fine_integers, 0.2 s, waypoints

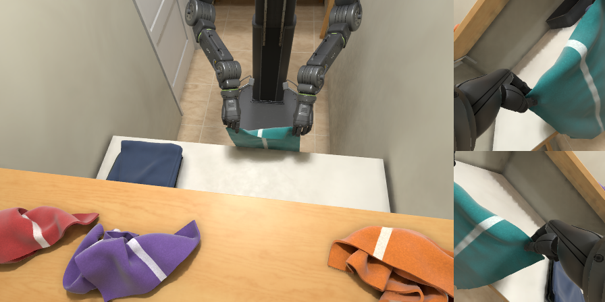R 643 -92 179, 17 4 -99, 97 18 17, 0, tips 14 46 103, 13 55 105, 5 38 53, -8 36 47, -18 35 43. L 628 122 157, 17 -1 -98, -98 9 -17, 0, tips 14 -33 104, 18 -44 106, 4 -42 106, -10 -38 102, -23 -39 92. Base. Camera 1145 22 977, -45 -15 -88, -15 98 -9
64296,-9156,17904,19383,23252,2056,0,1393,4597,10258,1322,5486,10481,490,3827,5314,-839,3571,4733,-1823,3544,4309,62804,12250,15735,-20372,22223,-1887,0,1371,-3347,10412,1830,-4428,10616,399,-4227,10623,-1045,-3782,10176,-2345,-3938,9193,0,0,0

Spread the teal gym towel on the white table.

64335,-9293,17830,19398,23164,2055,0,2019,8137,7605,2118,1595,8131,493,3804,5300,-885,3519,4692,-1794,3548,4311,62799,12250,15737,-20374,22228,-1876,0,1929,-7278,7733,1466,-1689,9105,417,-2852,9789,-1044,-3776,10175,-2328,-4006,9190,8,-5,0
